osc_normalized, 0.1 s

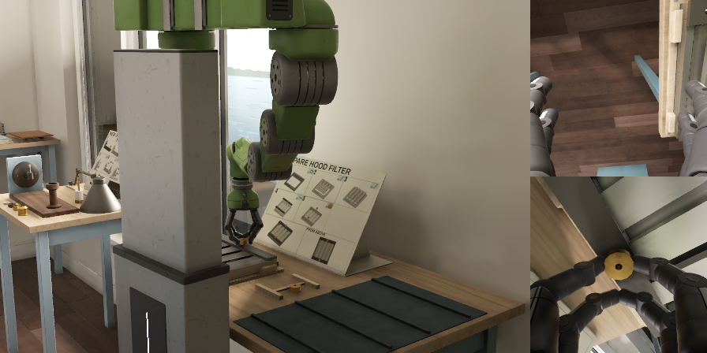R 338 310 58, 0 0 -100, -83 55 0, 20, tips 18 -18 146, 18 19 146, -18 5 141, -18 -5 141. L 270 553 148, 0 0 -100, -23 -97 0, 126, tips 18 74 147, 18 -74 147, -18 -74 147, -18 74 147. Base. Camera -861 -1152 626, 65 74 -20, 75 -66 0

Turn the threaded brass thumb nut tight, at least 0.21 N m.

[0.013, -0.019, -0.003, 0.006, 0.005, -0.336, 0.91, 0.000, 0.000, 0.000, 0.000, 0.000, 0.000, 0.000, 0.000, 0.000, 0.000, 0.000, 0.000, 0.000, 0.000, 0.000, 0.000, 0.000, 0.000, -1.00, 0.000, 0.000, 0.000, 0.000, 0.000, 0.000, 0.000, 0.000, 0.000, 0.000, 0.000, 0.000, 0.000, 0.000, 0.000]
